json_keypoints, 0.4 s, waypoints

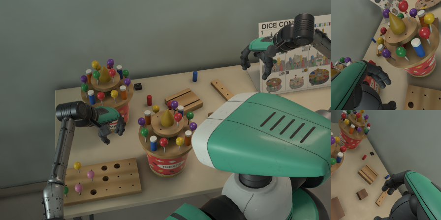R 339 -301 358, -1 -1 -100, 100 1 -1, 53, tips 15 13 124, 24 80 125, 7 81 125, -10 40 66, -21 39 59. L 534 113 203, -2 -2 -100, -19 98 -2, 33, tips 15 -23 124, 24 -70 125, 7 -71 125, -10 -41 66, -21 -39 60. Base. Camera -137 486 1126, 51 -45 -73, -66 -75 0
{"right": {"points": [340.1, -299.7, 478.3, 302.6, -300.9, 358.7, 375.4, -300.3, 358.0], "thumb": [14.7, 12.7, 124.4], "index": [24.0, 80.2, 125.4], "middle": [6.6, 80.8, 125.1], "ring": [-9.9, 39.9, 66.2], "little": [-21.1, 39.1, 59.5]}, "left": {"points": [536.6, 115.9, 322.5, 529.1, 139.0, 202.1, 538.9, 87.2, 203.1], "thumb": [15.0, -22.9, 123.9], "index": [23.8, -70.5, 125.3], "middle": [6.9, -70.8, 124.9], "ring": [-10.0, -40.6, 65.6], "little": [-21.0, -38.8, 59.7]}, "base": [0.0, 0.0, 0.000]}

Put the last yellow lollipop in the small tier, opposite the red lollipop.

{"right": {"points": [340.0, -299.8, 477.7, 302.1, -301.0, 358.1, 375.4, -300.4, 357.3], "thumb": [14.8, 12.3, 124.4], "index": [23.9, 80.4, 125.5], "middle": [6.6, 81.2, 125.5], "ring": [-9.9, 40.0, 66.3], "little": [-21.3, 39.5, 59.0]}, "left": {"points": [612.4, 222.3, 219.3, 608.2, 248.6, 99.3, 616.5, 196.5, 99.2], "thumb": [15.1, -22.8, 123.9], "ring": [-10.0, -40.6, 65.3], "little": [-21.5, -38.8, 59.1]}, "base": [-0.1, 0.0, 0.000]}
